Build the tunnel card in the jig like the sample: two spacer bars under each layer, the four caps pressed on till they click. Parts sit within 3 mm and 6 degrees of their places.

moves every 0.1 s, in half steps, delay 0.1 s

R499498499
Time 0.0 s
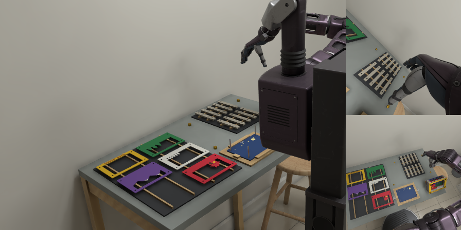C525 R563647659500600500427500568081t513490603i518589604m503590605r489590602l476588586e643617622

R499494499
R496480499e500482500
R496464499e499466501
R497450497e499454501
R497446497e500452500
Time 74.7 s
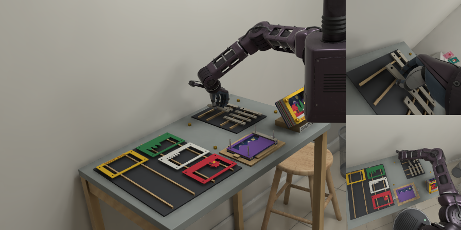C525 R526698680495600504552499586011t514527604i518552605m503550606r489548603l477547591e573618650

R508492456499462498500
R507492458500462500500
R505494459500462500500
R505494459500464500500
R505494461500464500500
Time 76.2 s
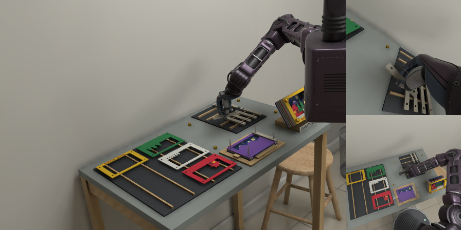C525 R530695649496600498452500588012t513526605i518551605m503550606r490547603l477547591e596616656

R504494463500464500500
R504496463498462501500
R504496463498462501500
R506496463500464500500
R506496463500464500500
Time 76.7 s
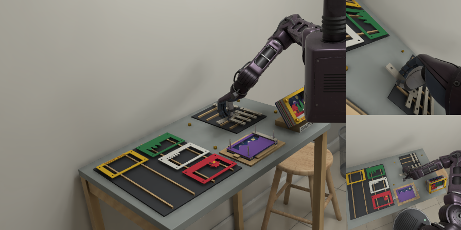C525 R532694640497600496425500566012t513526605i518551605m503550606r490547603l477547591e602617657

R506496463500462500500
R504496463500462500500
R504496463500462500500
R503496462498462501500
R503496462498464501500
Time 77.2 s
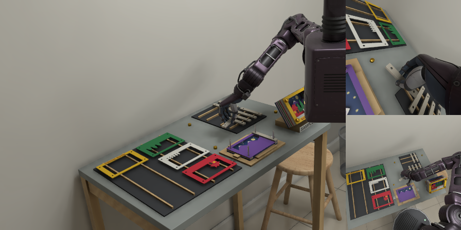C525 R533693630498600496407500537012t513526605i518551605m503550606r490547603l477547591e605617657

R505496461500464500500
R505496461500462500500
R505496461500462500500
R505496459500462500500
R505494459499464498500
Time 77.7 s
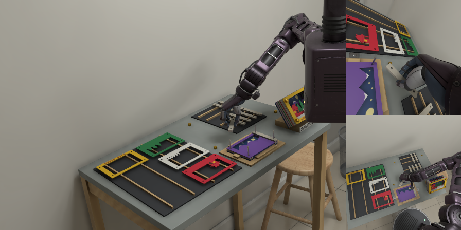C525 R534692620500600495400500503012t513526605i518551605m503550606r490547603l477547591e606617657

R504494457499462498500e496504499
R504496457500462500500e492504500
R506496457500462500500
R504494455500462500500i499496499r500497498
R506496455500464500500
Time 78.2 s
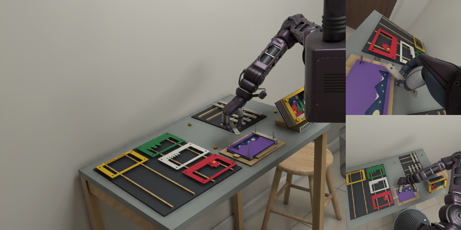C525 R536690610502600496405500469012t513526605i518551605m503550606r490547603l477547591e604617657

R505496453498464501500
R506496450500462500500e472504498
R506494450500464500500e468502497
R505496467499478498500
hold
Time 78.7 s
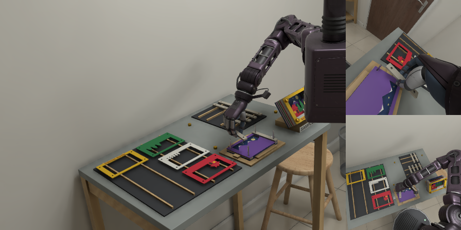C525 R537689598503600497420500440012t513527605i517552605m503550606r490547602l477547591e596617656

hold
hold
hold
hold
R499502498
hold
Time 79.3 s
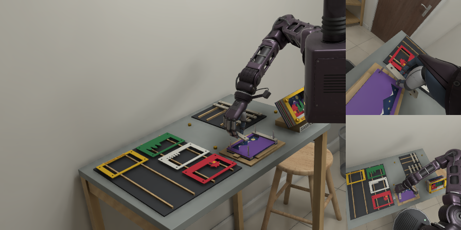C525 R538689596504600496422501437012t513527605i517552605m503550606r490547602l477547591e595616656

R499502496
Rt497511497i500494498m501497499r500499499
R499500498
B500500501
B496496511
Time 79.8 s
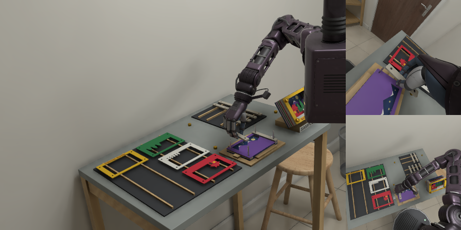C525 R537690596504600496422501437012t512526605i517551605m504550606r489548602l477547591e594617656

B491489529
B487482545
B485480549
B487484541
B493491524
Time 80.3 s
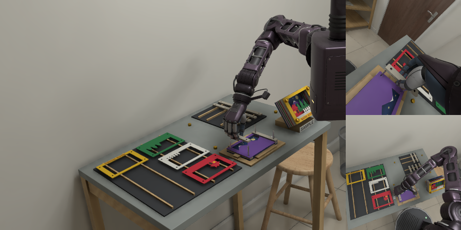C525 R538690593504600497431500427012t512526605i517551605m504550606r489548602l477547591e587617659

Rt499511497i500496499m500497499
hold
hold
hold
hold
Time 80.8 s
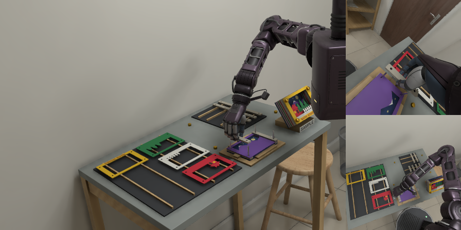C525 R537690591505600497433501426012t512526605i517552605m504550606r489548602l477547591e584617659

hold
hold
R500502498
R504514498t500511497r500498499
R506526497500498502500
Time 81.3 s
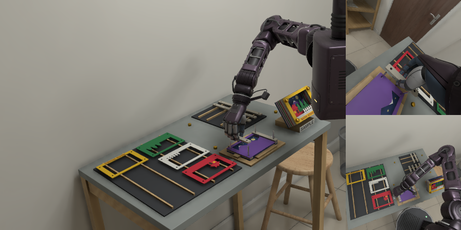C525 R537690591504600497433501426012t512526605i517552605m504550606r489548602l477547591e584617659

R506526497
R502518498
R500508498
hold
hold
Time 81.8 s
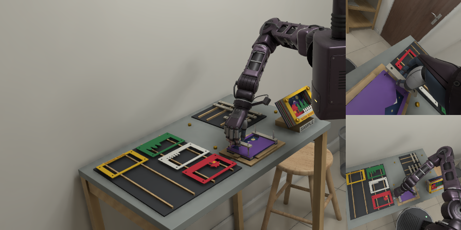C525 R538695591504600497434500425012t513527605i517552605m504550606r489548602l477547591e583619659

R500516498
R500534498
R500542500
R500536500
R502522498
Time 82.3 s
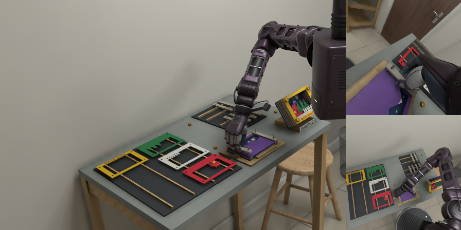C525 R538701592504600497434500425012t513527605i518552605m504550606r489548601l477547591e582622658

R502508498
hold
hold
Rt500505498i500497499m500498499r500499500
Rt499500500i500499500m500499500r500499500
Rt500498500i500502500m500502500r500502500l500502500
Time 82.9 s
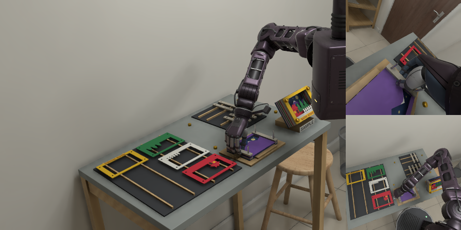C525 R538703591504600497434500425012t513526605i518552605m503550606r489548601l477547591e581623658

Rt500496500i500504500m500505500r500505500l500505500
Rt500495500i500506500m500507500r500506500l500510500
Ri500503500m500505499r500506500
Rt500496500i500501500m500502499r500504501l500506500
Ri500499500m500500499
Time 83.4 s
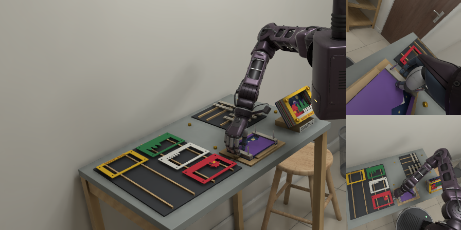C525 R538703591504600497434500425022t513523604i518557605m503557606r489555601l477556591e581623658

R500492498m500499500
R500478498i500499500
R500460498t500501500
R502448498
R502456498
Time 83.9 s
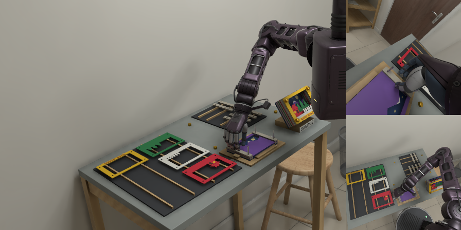C525 R538697591503600497434500425022t513521604i518556605m503556605r489556602l476558591e582621658

R499476496t500501500
hold
R500500498
hold
R489496505500506500500t500488500i500512500m500512500r501511500l500513500
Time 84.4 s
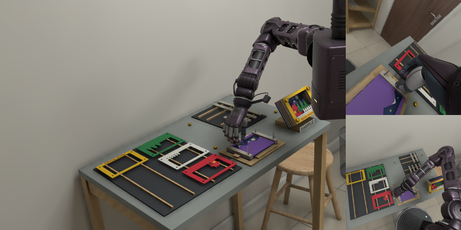C525 R538693591504600497434500425021t513522604i518556605m503556605r489556602l476558591e584618659

R466486516500518500500t500485500i500516500m500516500r501512500l500514501
R447482527500528498500t500487500i500513500m500513500r501512500l501511500
R438486532500534498500r500507500
R438492532500538500500l500503499
R440496532500538502500l500502500
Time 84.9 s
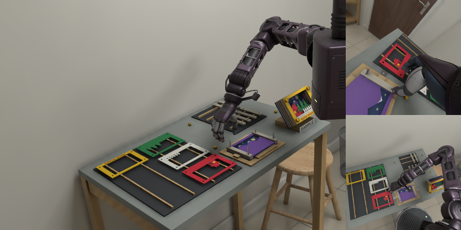C525 R527690598504600496419501441051t513508605i518571606m503571605r490571603l477572592e583618659

R442496532500538502500
R443498529500538500500
R445498529500536500500
R445498527500536502500
R447498529500538502500
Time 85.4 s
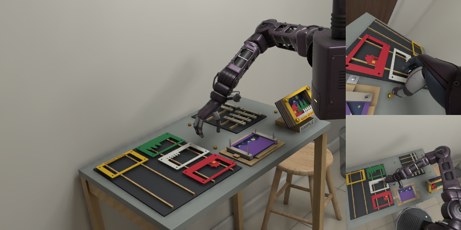C525 R511689606502600494404501471052t513507604i518572606m503572605r490571603l477574592e579619657

R447500527500538502500e472500489
R449500527500536502500
R447498527500536502500
R449498527500538500500
R449498527500538502500
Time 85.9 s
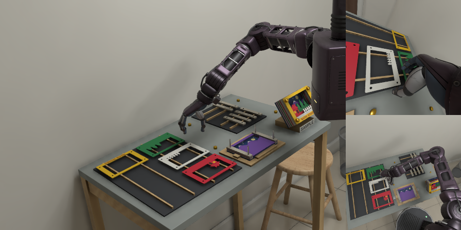C525 R497689614499600493400500505052t513507605i518572606m503572605r490572603l477574592e572620654

R449500529500536502500
R447502529500536502500
R447502527500538502500
R447502527500538502500
R447504527500536502500
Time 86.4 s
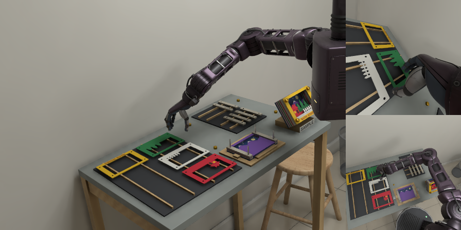C525 R483690622496600493408499539052t513507605i518572606m503572605r490572603l477574592e562623649

R445506529500536502500e453506462
R443510529500538502500
R440514532500538502500
R445528529500536502500
R453540524502534502500
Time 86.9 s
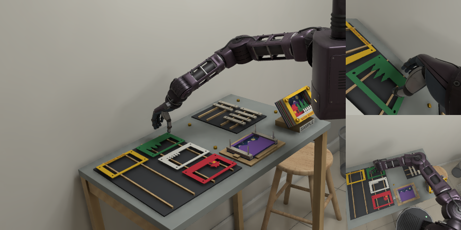C525 R467693630493600494426499567052t513507605i518572606m503572605r490572603l477574592e550626638

R468538516502526502500
hold
R500504500
hold
R502498500
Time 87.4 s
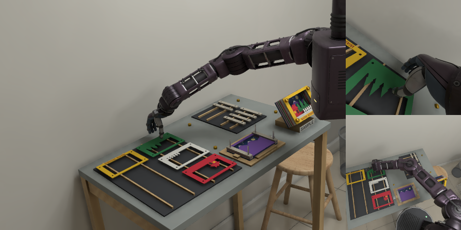C525 R462699634492600496437498578052t513507605i518572606m503572605r490572603l477574592e543632627

R502506498500502500500
R503520496
R505530495500500502500
R504530498
R502520500
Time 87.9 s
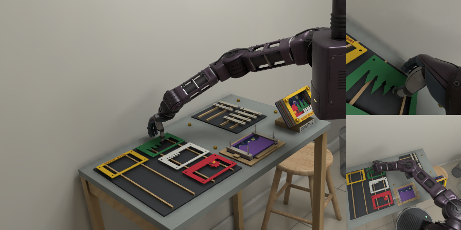C525 R462704633491600496437498578052t513507605i518572606m503572605r490572603l477574592e543634626

R502508498
hold
hold
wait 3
R502496500
hold
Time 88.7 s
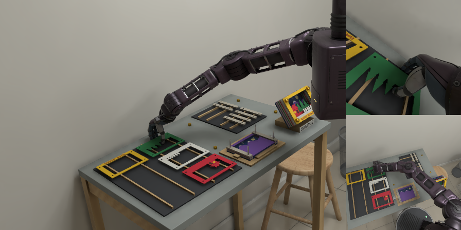C525 R462706633491600496437497578052t513507605i518572606m503572605r490572603l477574592e543636625

hold
hold
R502500498
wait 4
Rt500505500i500496500m500495500r500495500l500496500
hold
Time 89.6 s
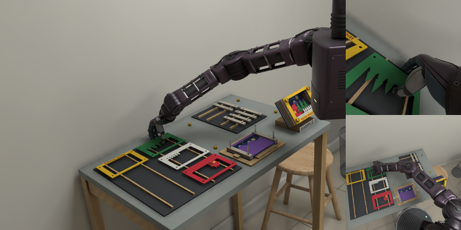C525 R462706634491600496437497578052t513507605i518571606m503571605r490571603l477573592e543636625

Rt500505500i500496500m500495500r500495500l500497500
Rt500504500i500495500m500495500r500495500l500497500
Rt500504500i500495500m500495500r500495500l500496500
Rt500504500i500495500m500494500r500494500
Rt500499500i500494500m500499500r500499499l500497500
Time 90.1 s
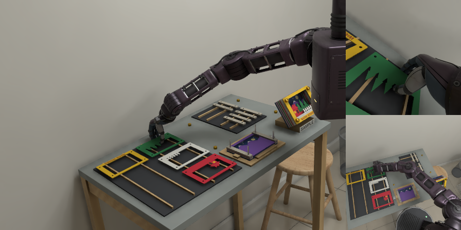C525 R462706634491600496437497578039t513512605i518564606m503564606r490563603l477566592e543636625

Rt500503499i500498499m500499499r500499499l500493500
Rt500509499i500497499m500498499r500499500
Rt501516498i500495499m500496499r500499500
R502488498t501516498i500494499r500498500
R502472498i500492499m500495499r500497499l500499500
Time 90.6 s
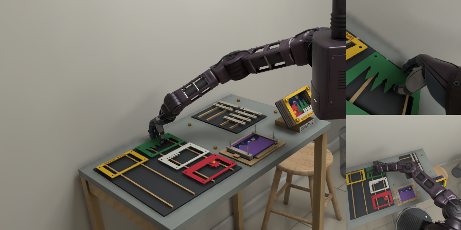C525 R462706634491600496437497578037t513513605i518563605m503563605r489563602l477559592e543636625

R502454498t500514498
R502440498e505462524
R502448498
R502474498
hold
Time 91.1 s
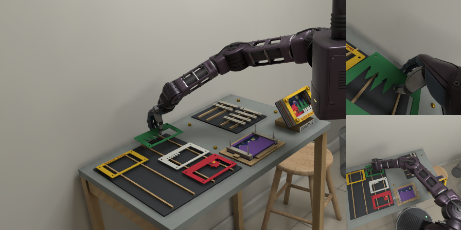C525 R462695633491600496437497578036t513513605i518562605m503562605r489562602l477559592e544629630

hold
R502498498
R513496494500492500500
R531496488500478500500t499515497
R544496482500466500500
R548494480500462502500
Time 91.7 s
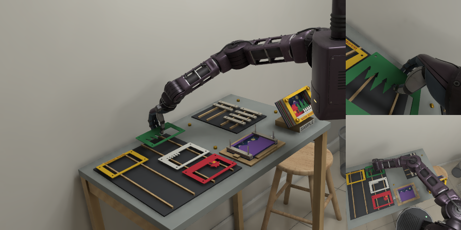C525 R465695632492600496432497573036t513513605i518562605m503562605r489562602l477559592e547628634

R546494480498462500500
R542496481498462500500
R540496481500460500500e537484534
R540496481500462500500
R540494483500462500500
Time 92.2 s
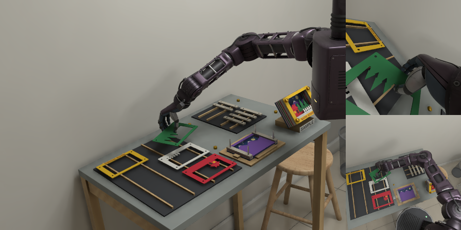C525 R476694628493599493411497545036t513513605i518562605m503562605r489562602l477559592e558625645

R540496483498462500500
R538496483498462500500
R538496483500462500500
R536496483500462500500
R536496483500462500500
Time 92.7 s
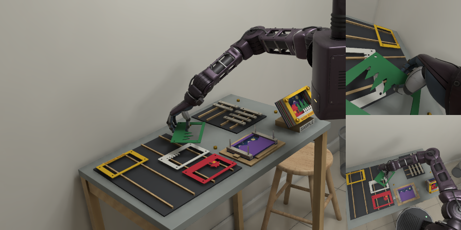C525 R486693624495599491401496512036t513513605i518562605m503562605r489562602l477559592e567622652

R536496485500462500500
R534494484498462500500
R534496484498462498500
R534496484500462498500e511480507
R534496484500462500500e509486505
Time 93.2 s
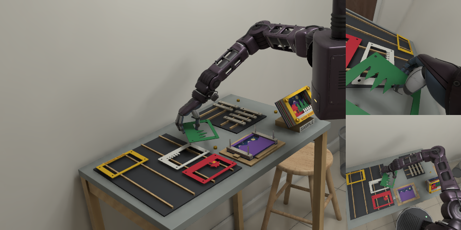C525 R496692620499599489403496477036t513513605i518562605m503562605r489562602l477559592e572619655

R536496483500460500500
R536496483500460500500
R534496484500462500500
R534498484500462500500
R534498484500460500500
